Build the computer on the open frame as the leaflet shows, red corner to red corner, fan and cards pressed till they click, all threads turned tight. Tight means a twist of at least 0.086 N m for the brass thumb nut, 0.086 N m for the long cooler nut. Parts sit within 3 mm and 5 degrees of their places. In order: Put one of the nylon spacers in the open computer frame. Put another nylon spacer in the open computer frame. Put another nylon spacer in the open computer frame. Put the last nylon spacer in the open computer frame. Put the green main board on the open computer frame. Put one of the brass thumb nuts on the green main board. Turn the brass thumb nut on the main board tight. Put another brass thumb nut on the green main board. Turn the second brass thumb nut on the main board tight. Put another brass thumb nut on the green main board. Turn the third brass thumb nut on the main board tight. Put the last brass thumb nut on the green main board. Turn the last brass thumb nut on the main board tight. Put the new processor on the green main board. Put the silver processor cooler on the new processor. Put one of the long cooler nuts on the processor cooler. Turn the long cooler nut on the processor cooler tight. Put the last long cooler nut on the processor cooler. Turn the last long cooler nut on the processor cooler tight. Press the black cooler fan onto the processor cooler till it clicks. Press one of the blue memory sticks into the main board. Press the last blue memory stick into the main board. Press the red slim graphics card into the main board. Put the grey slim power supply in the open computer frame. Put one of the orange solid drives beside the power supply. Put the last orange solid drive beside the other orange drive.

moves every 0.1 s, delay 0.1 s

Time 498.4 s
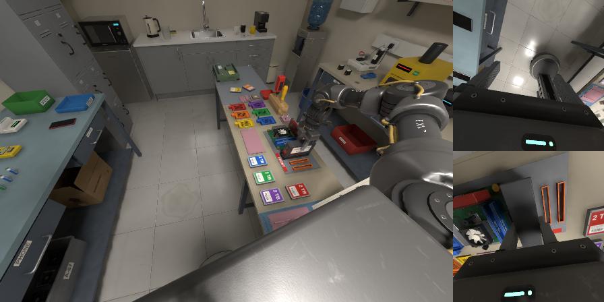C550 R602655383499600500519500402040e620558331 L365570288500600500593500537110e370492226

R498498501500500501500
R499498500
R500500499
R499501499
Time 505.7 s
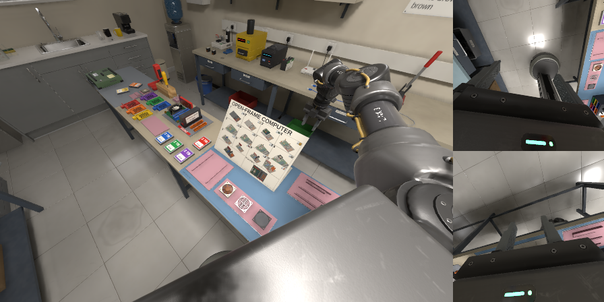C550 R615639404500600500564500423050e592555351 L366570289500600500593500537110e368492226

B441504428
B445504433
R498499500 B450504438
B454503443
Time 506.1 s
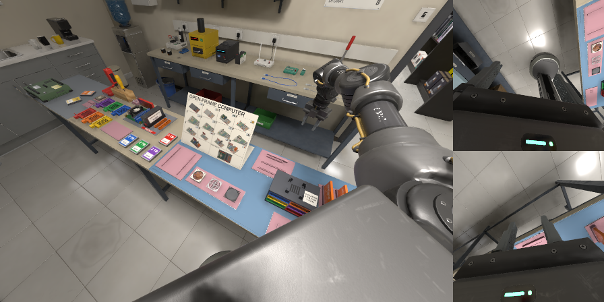C550 R615639404500600500564500423050e592555350 L365570289500600500593500537110e369492226

R498500501 L498501500 B461503453
B468502462
B474502469
R496500502 L497502501 B481501479
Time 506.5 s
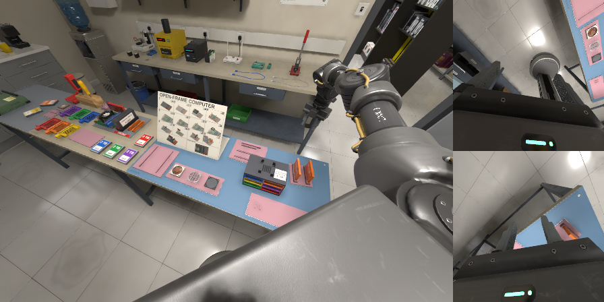C549 R614639404500600500564500423050e595555348 L365570289500600500593500537110e369492227

B488501487
R496500502 L497501500
hold
hold
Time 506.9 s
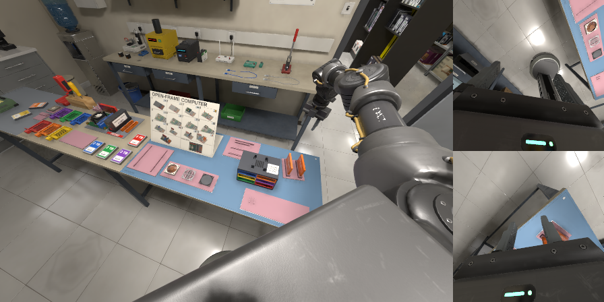C549 R614639404500600500564500423050e597555346 L365570289500600500593500537110e370492227

hold
hold
hold
L501499499
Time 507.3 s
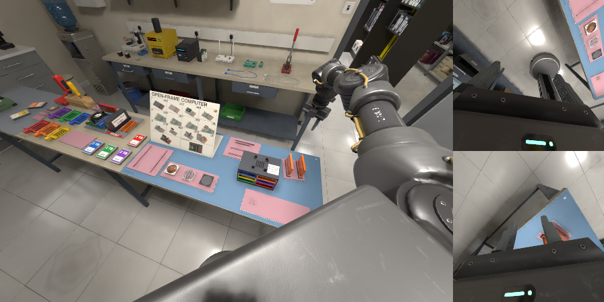C550 R614639404500600500564500423050e597555345 L365570288500600500593500537110e370492226

R500500500
hold
hold
R500500499
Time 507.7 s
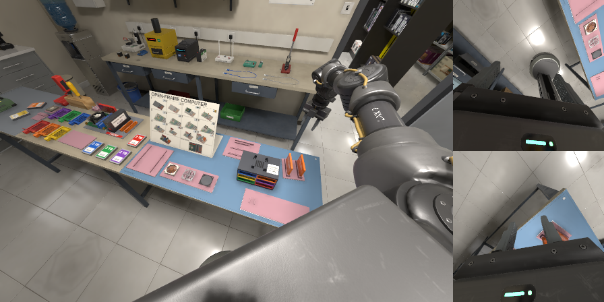C550 R614639404500600500564500423050e597555345 L365570288500600500593500537110e370492226

R500501495500498500500
R498502490500496500476
R495503481500492500500
R492504473500489500500
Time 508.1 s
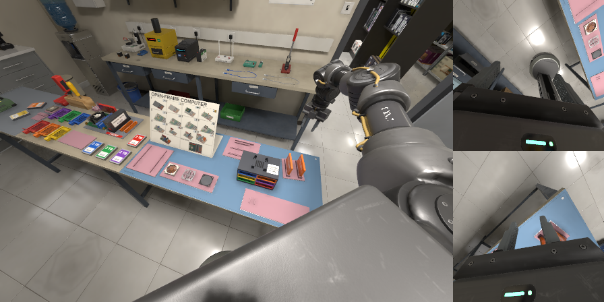C550 R613640401501600500567499426039e601553343 L365570288500600500593500537110e370492226

R491505466500486501500
R489505462500483501500
R488506459500482500500
R487508459500483500500
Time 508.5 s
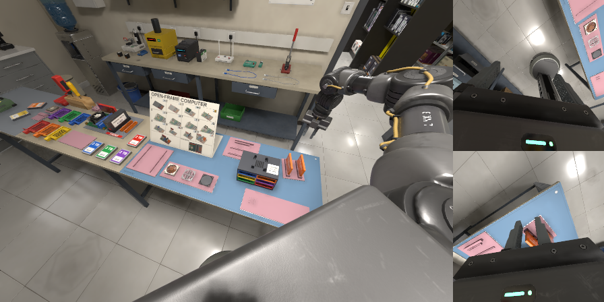C550 R609642387501600500582500443026e618550332 L365570289500600500593500537110e370492226

R487509460499483501500
R488510461499483501500
R489513462499484501500
R490516464499485500500
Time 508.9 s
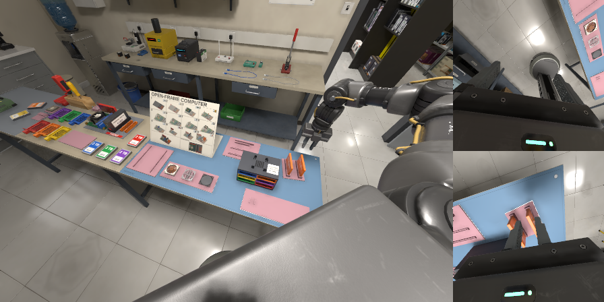C550 R604646370500600500594500465026e630552322 L365570289500600500593500537110e370492226

R492517470500487500500
R493517477500490501500
R496514485499494501500
R497509492499497500500
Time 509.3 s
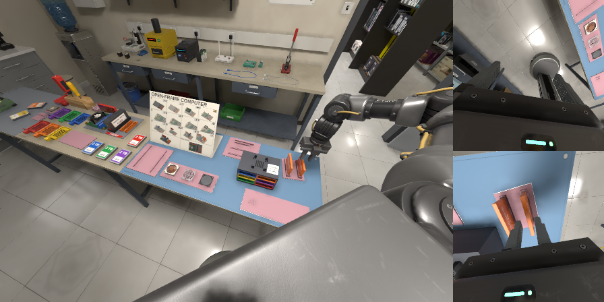C550 R600653358500600500598500482026e634554317 L365570289500600500593500537110e370492226

R499504497500499500500
hold
hold
hold
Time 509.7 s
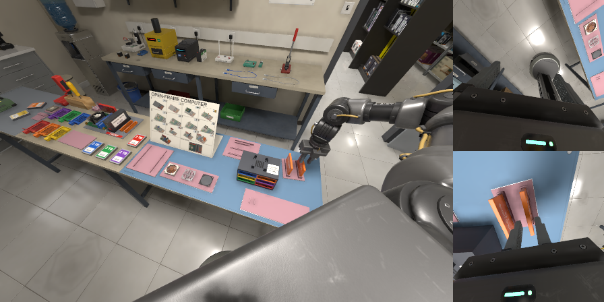C550 R600655357500600500599500483026e634555317 L365570289500600500593500537110e370492226

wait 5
R499500500
R499500501
hold
hold
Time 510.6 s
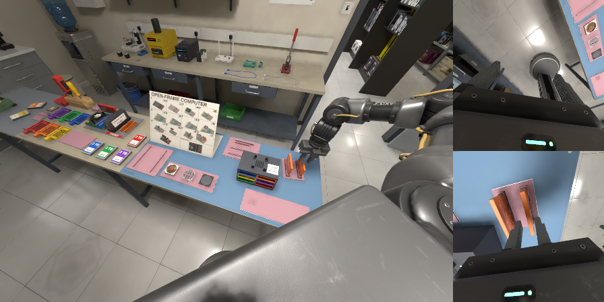C550 R600655357500600500599500483026e634555317 L365570289500600500593500537110e370492226

hold
R501502501
R501504502
R501507503
R501510504500501500500
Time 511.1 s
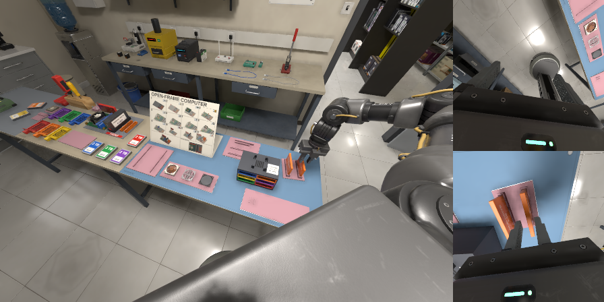C550 R600656358500600500599500483026e634555318 L365570289500600500593500537110e370492226

R501513504
R501513503
R501510501
R501506500
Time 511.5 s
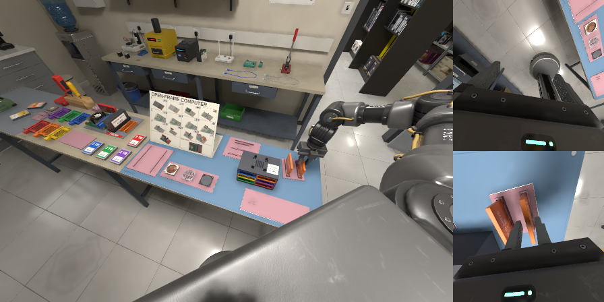C550 R600661359500600500598500482026e632557320 L365570288500600500593500537110e370492226

R500503500
hold
hold
R500500499500500500474
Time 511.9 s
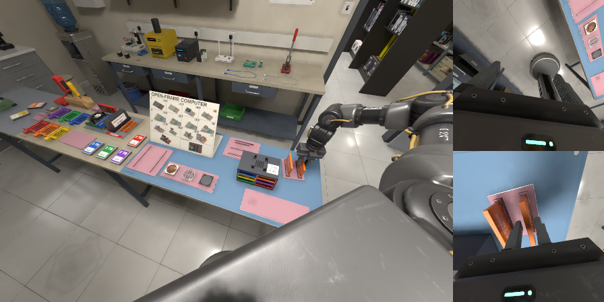C550 R601663359500600500598500482026e632558320 L365570289500600500593500537110e370492226

hold
hold
R500499500
hold
hold
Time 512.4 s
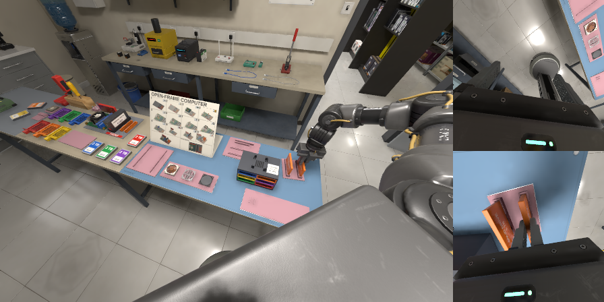C550 R601663359500600500598500482008e632558320 L365570289500600500593500537110e370492226

hold
hold
R500482500
R500465501500501500500
R500460505500502500500
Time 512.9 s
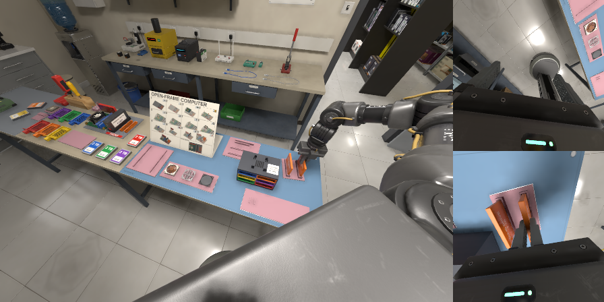C550 R601658359500600500598500482008e632557319 L365570288500600500593500537110e370492226

R501465510499504500500
R501473520499507500500
R502478529500510499500
R503482537500513499500
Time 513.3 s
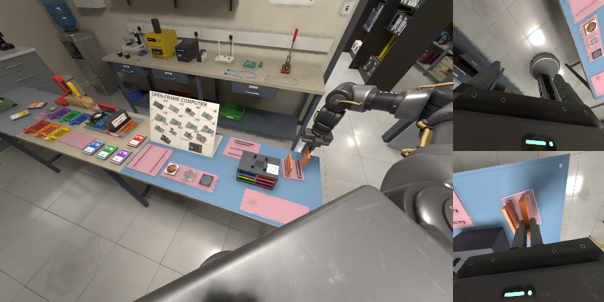C550 R601644366499600500597500474008e633553319 L365570289500600500593500537110e370492226

R503483542500515500500
R503484544500516500500
R503486544501516499500
R503487546501516499500
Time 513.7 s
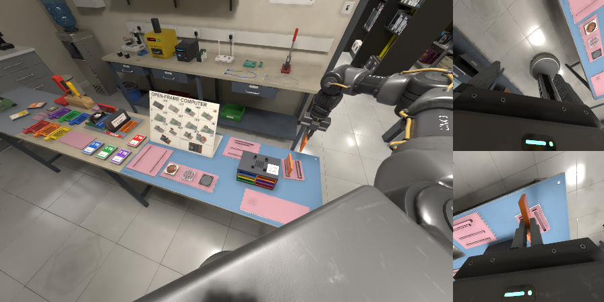C550 R603637383499600499588500453008e624550328 L365570288500600500593500537110e370492226

R503489545500516500500
R503493541500515500500
R503497536500513499500e444503530
R503499525500509499500
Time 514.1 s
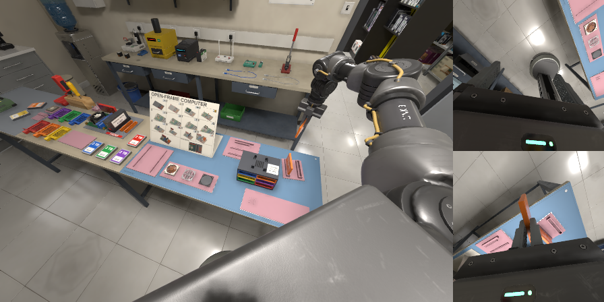C550 R604633401499600499575500434008e605550341 L365570288500600500593500537110e370492226

R502497516501505499500
R501498507
R501499502
hold
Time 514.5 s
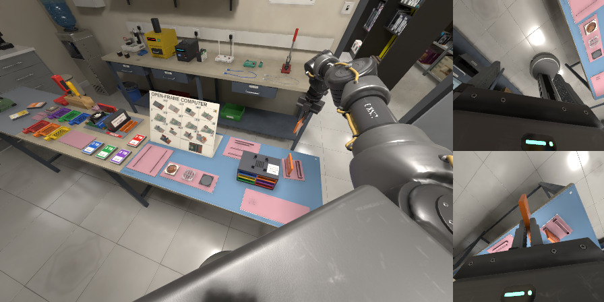C550 R605632407500600500571500429008e590552348 L365570288500600500593500537110e370492226

hold
R500500500 B501500501
B505500505
B513500514
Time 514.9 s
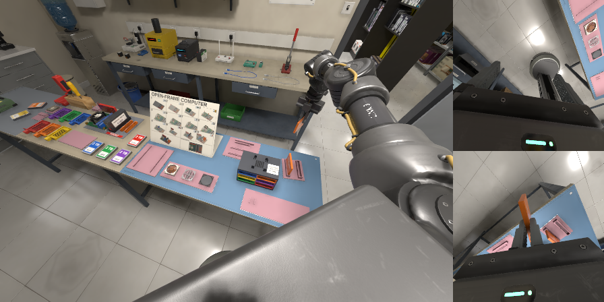C550 R605633407500600500571500429008e589553348 L365570289500600500593500537110e370492226

B522500523
R496500503500500499500 B531500528
L495503503 B539501534
R497501503 B546501544
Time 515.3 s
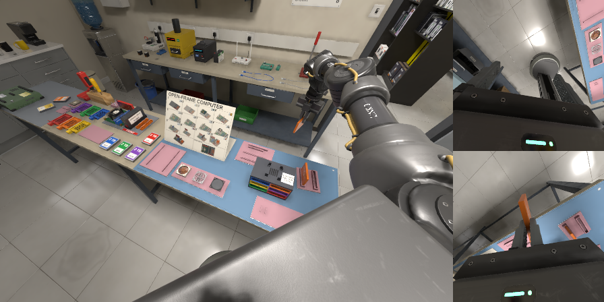C549 R605632408500600500571500429008e592553346 L365570289500600500593500537110e371492227

B552501552
B557502559
R498499500 L498501499 B561502568
B564503573
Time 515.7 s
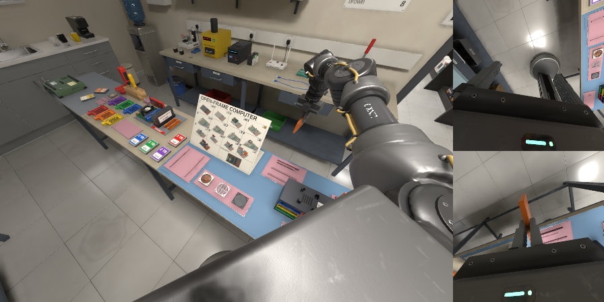C550 R604633408500600500571500429008e593553343 L365570288500600500593500537110e371492227

R497499500 L497501499 B566503577
B566503578
B566503578
B563503577
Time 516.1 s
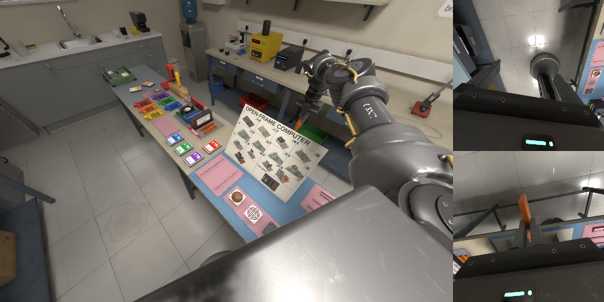C550 R604633408500600500571500429008e594553342 L365570288500600500593500537110e372492225

B559503573
B556503569
B552503563
B545502555
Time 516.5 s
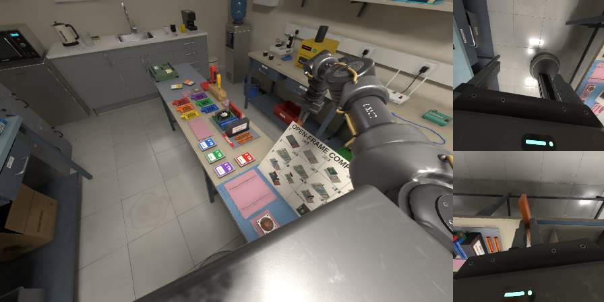C550 R604633408500600500571500429008e593553343 L365570288500600500593500537110e371492226

R501499499 B537501544
R503499498 L502499498 B528501534
L504497497 B521501526
R503498496 B511500515
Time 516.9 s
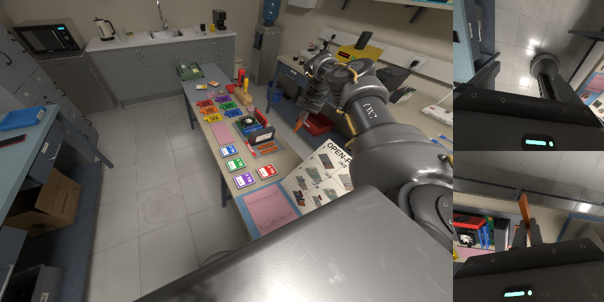C550 R605633407500600500571499429008e591553345 L365571288501600500593500537110e371492225

R503498497 L502499498
hold
hold
hold
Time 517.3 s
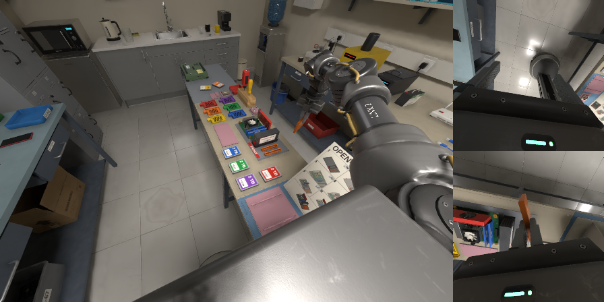C550 R605633408500600500571500429008e589552348 L365570288500600500593500537110e370492226

hold
hold
hold
hold
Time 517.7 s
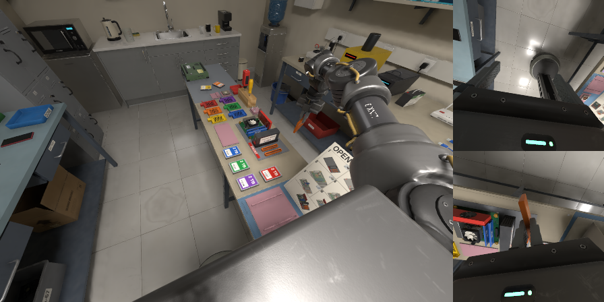C550 R605633407500600500571500429008e590552348 L365570288500600500593500537110e371492226

hold
hold
R495502498500502500500
R489504497500503500500
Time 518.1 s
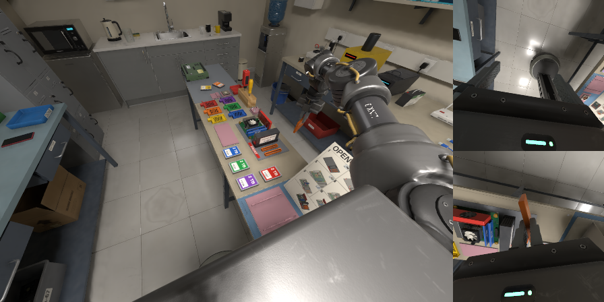C550 R604633408500600500570500429008e589552348 L365570288500600500593500537110e370492226

R481507494500506500500
R473511491500509500500
R465514489500512500500e514501495
R461516488500513501500e510502498
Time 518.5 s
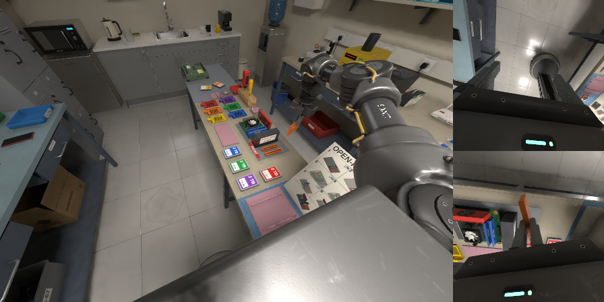C550 R595637405501600500562500422008e595552346 L365570288500600500593500537110e370492226

R460518487500513501500
R462519488500513500500
R467522489500512500500
R470523490500511501500
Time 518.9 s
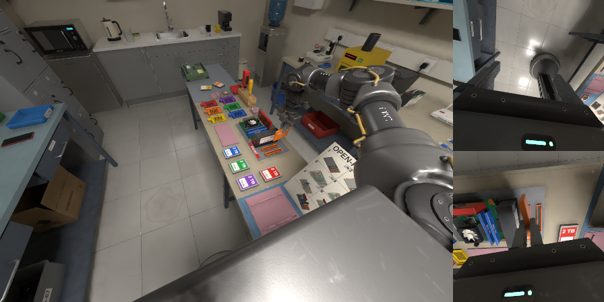C550 R579645400500600500546500411008e597555345 L365570288500600500593500537110e370492226

R478522493500508501500
R484521495500505500500
R490516496500503500500
R495511498500502500500
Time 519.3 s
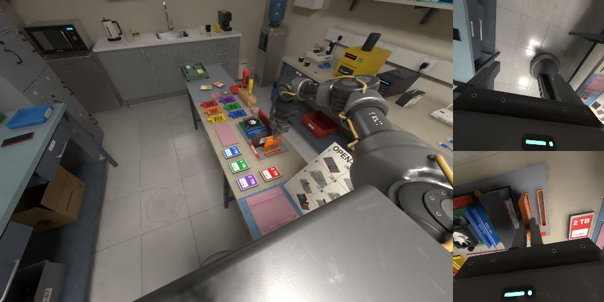C550 R570655397500600500536500407008e594561346 L365570288500600500593500537110e370492226

hold
R499501499
hold
hold
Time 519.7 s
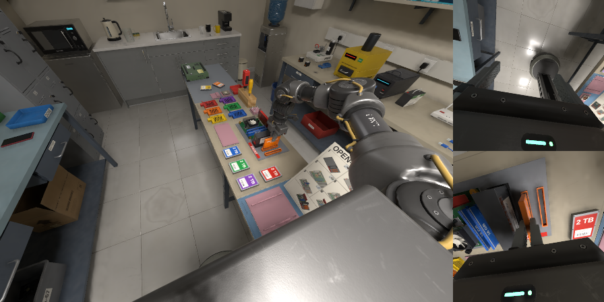C550 R569656397500600500535500406008e593563346 L365570288500600500593500537110e370492226

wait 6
R501500500
R501501500
R501503500
R500504500
R500505500
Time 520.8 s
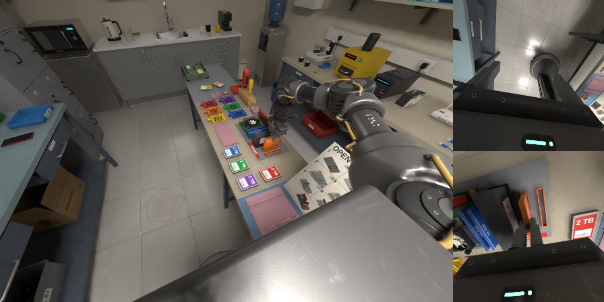C550 R569657397500600500535500406008e593563346 L365570288500600500593500537110e370492226

R500505500
R500505500
R500505500
R500506500
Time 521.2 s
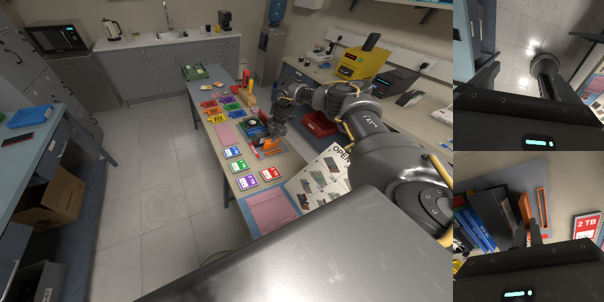C550 R569659397500600500535500406008e592564346 L365570288500600500593500537110e370492226

R501507500
R501506500
R500504500
hold
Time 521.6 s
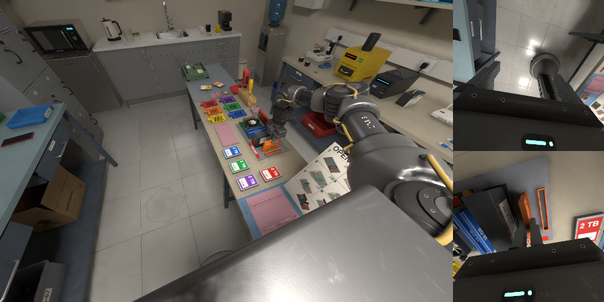C550 R569662397500600500535500406008e592566346 L365570288500600500593500537110e370492226

hold
hold
R500500500500500500512
hold
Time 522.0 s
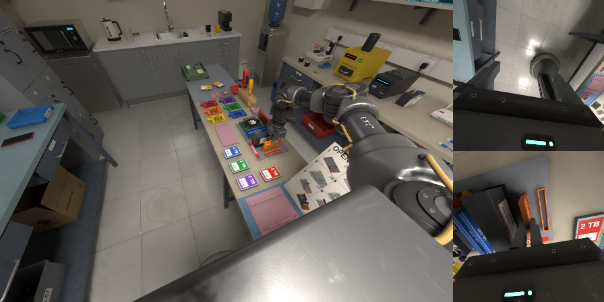C550 R569662397500600500535500406008e591566347 L365570288500600500593500537110e370492226

hold
hold
R500497500
R501484500
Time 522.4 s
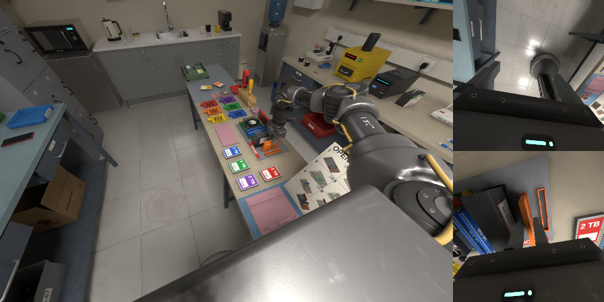C550 R569662397500600500535500406020e591566346 L365570288500600500593500537110e370492226

R502471501
R506470501500498500500
R511476503500495500500
R520484506499492500500
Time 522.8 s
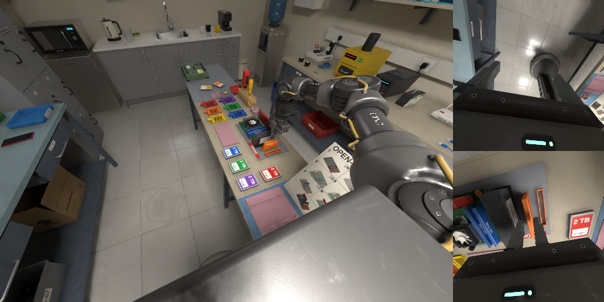C550 R571652397500600500537500407020e594561346 L365570288500600500593500537110e370492226

R528491508499490500500
R534495511500487500500
R539497512500485500500
R540498512500484500500
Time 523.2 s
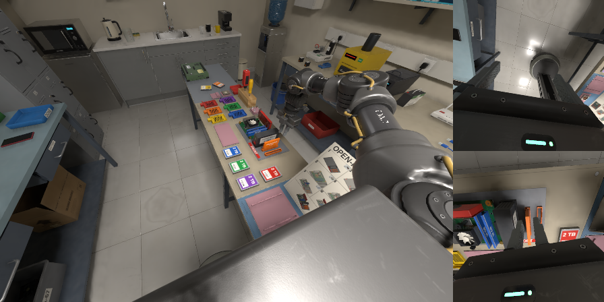C550 R583648401500600500552500415020e596558345 L365570288500600500593500537110e370492226

R539499512500484500500
R535499511500486500500e487502504
R530500510501488499500e487506504
R522499507501491499500e489507504
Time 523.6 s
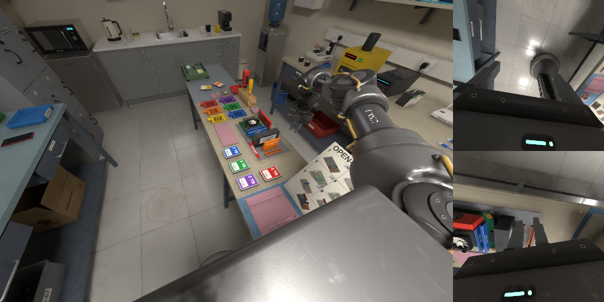C550 R599647406499600499569500428020e593558347 L365570288500600500593500537110e370491226

R514500504500495500500e489507503
R507500502500498500500e494504502
hold
hold
